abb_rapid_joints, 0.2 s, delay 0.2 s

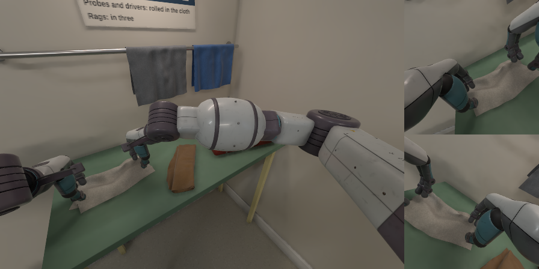R joints 117 35 -81 117 48 -66 60, 729 71 60, 10 15 -98, 88 45 16, 30, tips 21 33 153, 30 83 154, 5 83 155. L joints 121 68 -87 139 40 -86 95, 646 240 60, 19 -5 -98, -93 -33 -17, 29, tips 21 -33 153, 30 -83 154, 6 -83 154. Torso joints 270. Base. Head -17 33. Camera 266 -26 439, 80 -25 -54, -29 -96 0
T_ROB_R: MoveAbsJ [116.8,35.4,-81.0,116.9,48.3,-66.1,60.4], vmax, fine, tool0;
T_ROB_R: g_MoveTo 29.8;
T_ROB_R: Set_thumb [21.3,32.9,153.1];
T_ROB_R: Set_index [29.9,83.2,154.3];
T_ROB_R: Set_middle [5.3,82.8,154.6];
T_ROB_L: MoveAbsJ [120.6,67.6,-86.7,139.3,39.9,-86.0,94.6], vmax, fine, tool0;
T_ROB_L: g_MoveTo 29.3;
T_ROB_L: Set_thumb [21.2,-33.1,153.2];
T_ROB_L: Set_index [30.2,-82.6,154.2];
T_ROB_L: Set_middle [6.1,-83.1,154.5];
Set_torso [269.8];
Set_base [0.0,0.0,0.0];
Set_head [-17.0,33.0];

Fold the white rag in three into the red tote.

T_ROB_R: MoveAbsJ [113.9,37.7,-81.5,117.8,44.3,-60.5,60.6], vmax, fine, tool0;
T_ROB_R: g_MoveTo 30.1;
T_ROB_R: Set_thumb [21.2,33.1,153.5];
T_ROB_R: Set_index [29.9,83.4,154.9];
T_ROB_R: Set_middle [5.3,83.0,154.7];
T_ROB_L: MoveAbsJ [120.0,64.8,-90.5,140.4,33.3,-90.8,99.1], vmax, fine, tool0;
T_ROB_L: g_MoveTo 29.4;
T_ROB_L: Set_thumb [21.2,-33.0,153.3];
T_ROB_L: Set_index [30.2,-82.7,154.2];
Set_base [-0.1,0.0,0.0];
